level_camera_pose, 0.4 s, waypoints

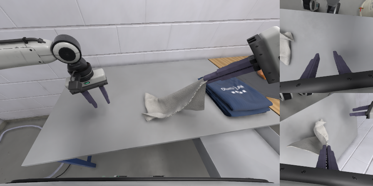R 256 223 271, -55 77 32, -66 -64 40, 3. L -186 369 268, 5 100 2, -92 6 -38, 50. Base. Head 0 48. Camera 1327, 0 74 67, 100 0 0
R564556318445577532434436540003 L454592317505600502408506462050 B500500500 E500500

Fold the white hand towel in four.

R570549317444575534436434539000 L466599319507600504414508450050 E501500
